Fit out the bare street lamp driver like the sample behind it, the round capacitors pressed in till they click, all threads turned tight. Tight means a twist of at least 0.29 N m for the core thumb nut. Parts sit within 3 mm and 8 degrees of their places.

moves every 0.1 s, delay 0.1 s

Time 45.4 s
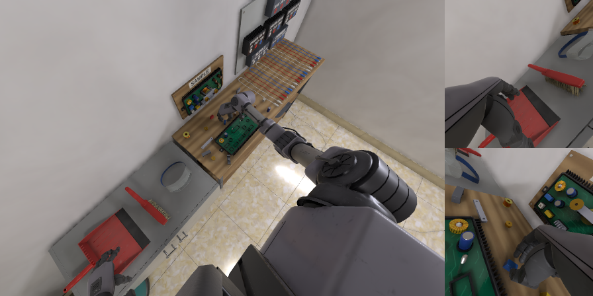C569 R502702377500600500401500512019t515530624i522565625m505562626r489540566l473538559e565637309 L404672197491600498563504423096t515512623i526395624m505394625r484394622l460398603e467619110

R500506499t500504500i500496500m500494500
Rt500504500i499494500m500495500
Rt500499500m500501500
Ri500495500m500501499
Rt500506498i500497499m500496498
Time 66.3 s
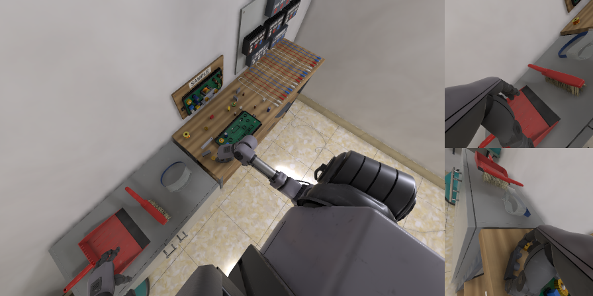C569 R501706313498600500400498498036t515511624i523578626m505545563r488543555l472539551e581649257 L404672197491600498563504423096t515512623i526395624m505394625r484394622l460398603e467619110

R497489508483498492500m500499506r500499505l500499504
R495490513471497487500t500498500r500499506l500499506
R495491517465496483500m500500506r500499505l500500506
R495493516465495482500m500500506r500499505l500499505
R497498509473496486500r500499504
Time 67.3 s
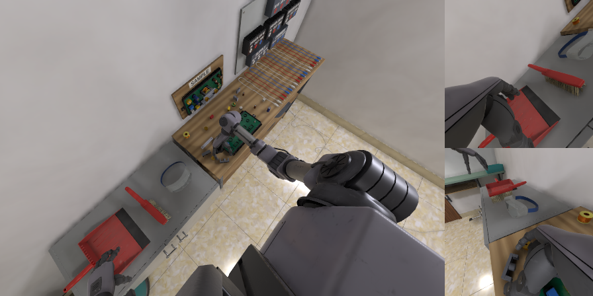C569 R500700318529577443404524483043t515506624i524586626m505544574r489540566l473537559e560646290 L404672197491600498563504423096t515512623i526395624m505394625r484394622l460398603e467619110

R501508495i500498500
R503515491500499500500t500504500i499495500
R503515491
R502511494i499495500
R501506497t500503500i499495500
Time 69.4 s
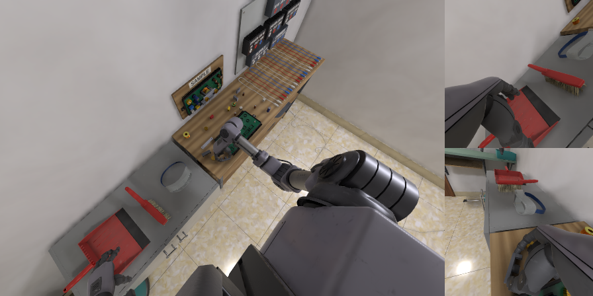C569 R501703315526593475405520475027t514516624i523571625m505544565r488541557l473538553e564650276 L404672197491600498563504423096t515512623i526395624m505394625r484394622l460398603e467619110

R505497490534483518500
R505498491533483520500
R506499491533483522500t503515498m500500499r500501500l500501499
R506500492531483523500
R505502493527484522500
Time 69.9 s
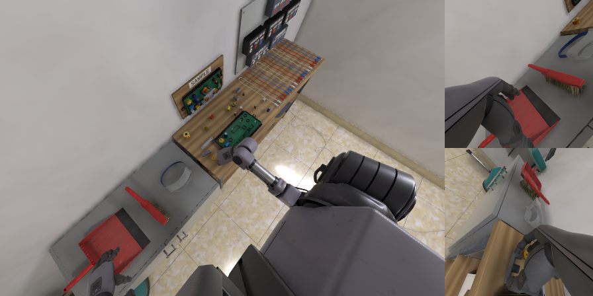C569 R502701313489592538411508455027t514516624i523571625m505545563r488542556l472539551e580648248 L404672197491600498563504423096t515512623i526395624m505394625r484394622l460398603e467619110

R504505497519489517500
R502507499511494510500
R500506500504497505500
hold
hold
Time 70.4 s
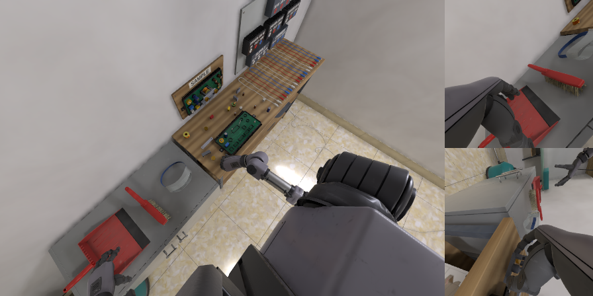C569 R503703311460571558419502442027t515516624i523571625m505545563r488543556l472540550e594643244 L404672197491600498563504423096t515512623i526395624m505394625r484394622l460398603e467619110

hold
R500503499504500503500
R500506498507500506500
R501508497508500507500
R500507498507500506500
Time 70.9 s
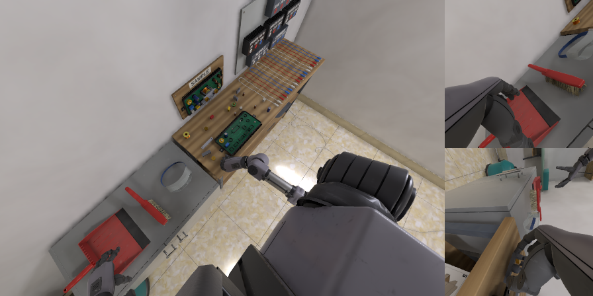C569 R503704311457566561419501442027t515516624i523571625m505545563r488543556l472540550e595642243 L404672197491600498563504423096t515512623i526395624m505394625r484394622l460398603e467619110

R500505499504500504500
R500503500
R501502500
hold
Rt504515497i499487497
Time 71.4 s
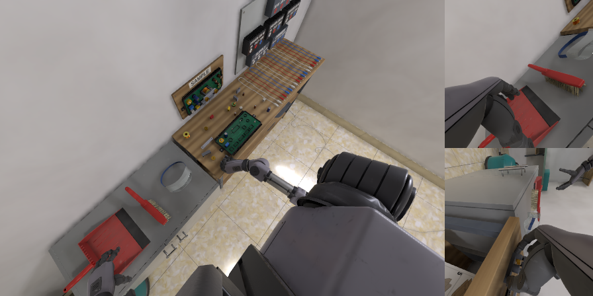C569 R503706311453559565419499442027t515516624i523571625m505545563r488543556l472540550e596642243 L404672197491600498563504423096t515512623i526395624m505394625r484394622l460398603e467619110

hold
Rt503511498i499490498
Rt500504500i499497500
R500499500t499500500i500501500
Rt499499500
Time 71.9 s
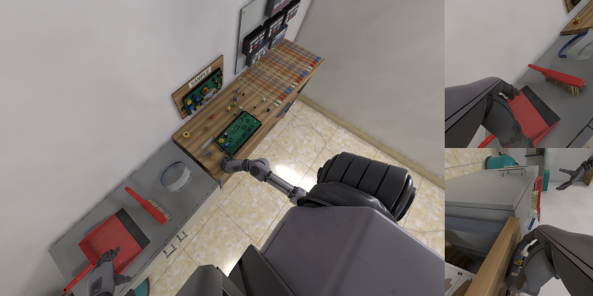C569 R503706311453559565419500442027t516516624i523572625m505545563r488543556l472540550e596642243 L404672197491600498563504423096t515512623i526395624m505394625r484394622l460398603e467619110

Ri500501500
Rt500498500i500501500
Rt500496500i500503500
Rt500494500i501507500m500499503r500499503l500499503
Rt500494500i501509500m500499506r500498506l501498505
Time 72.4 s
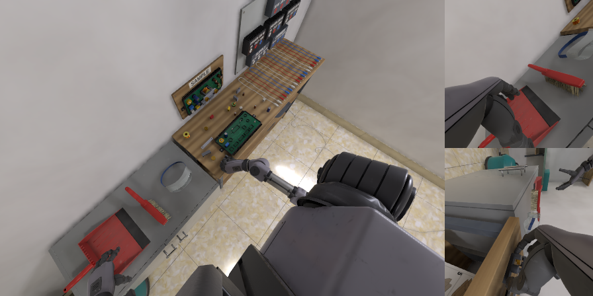C569 R503706311453559565419499442030t515514624i523574625m505545563r488543556l472540550e596642243 L404672197491600498563504423096t515512623i526395624m505394625r484394622l460398603e467619110

Rm500500507r500497507l501498507
Rt500499500i500504500m500500506r500499506
Rm500500506r500500504l500500504
Rr500500503
Ri500501500
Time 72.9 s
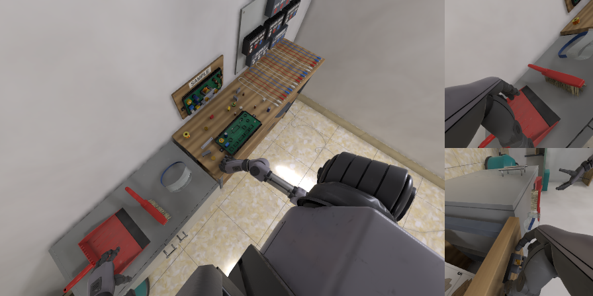C569 R503706311453559565419499442040t515509624i524583625m505544570r489540564l473538557e596642243 L404672197491600498563504423096t515512623i526395624m505394625r484394622l460398603e467619110

Rm500500501l500500501
R500499500
R500497500
R500493502499502499500
R500487506497505498500
R500480517491513495500
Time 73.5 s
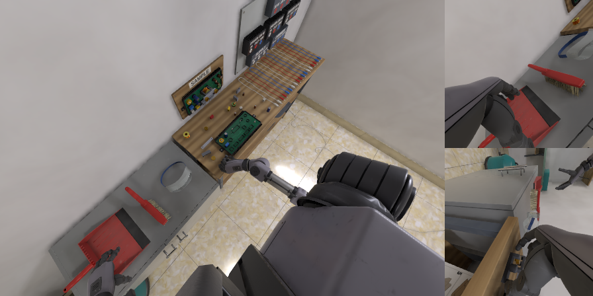C569 R503704311454560565418500442040t515509624i524584625m505544574r489540566l473538560e596641242 L404672197491600498563504423096t515512623i526395624m505394625r484394622l460398603e467619110

R501476529484521491500
R502478542478528491500
R503485550475532492500
R505492553474533494500
R506496553474533497500
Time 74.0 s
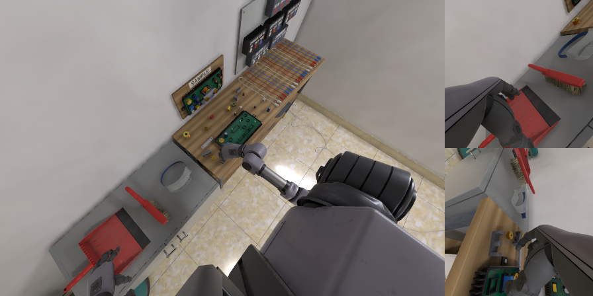C569 R505696327486583554403499478040t515509624i524584625m505544574r489540566l473538560e589646250 L404672197491600499563504423096t515512623i526395624m505394625r484394622l460398603e467619110

R506497547477529500500
R505498536483522501500
R503500519490513501500
R501500507
hold
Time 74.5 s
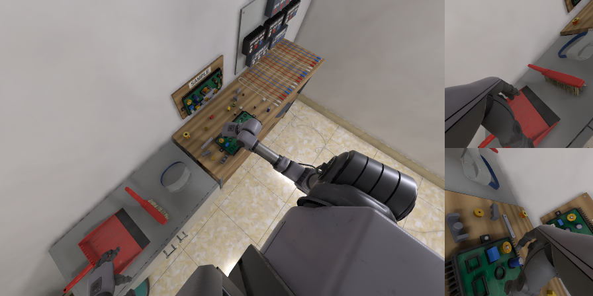C569 R508695347505597523402500522040t515509624i524584625m505544574r489540566l473538560e585647274 L404672197491600499563504423096t515512623i526395624m505394625r484394622l460398603e467619110

hold
R500500500
Rt500498500i500503501m500500503
Rt500492501i501510502m500504521
Rt500485500i501515500m500522541
Rt500482498i501514499m500547546
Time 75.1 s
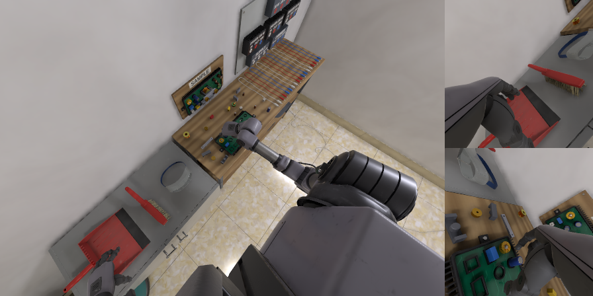C569 R508695347505597523403500522044t515507625i524588626m505543579r489540566l473538560e585646274 L404672197491600498563504423096t515512623i526395624m505394625r484394622l460398603e467619110

Rt500486498i501512498m500551531
Ri501508498m500543511
Rm500523501
hold
R500500501t500501500i500495501m500498499
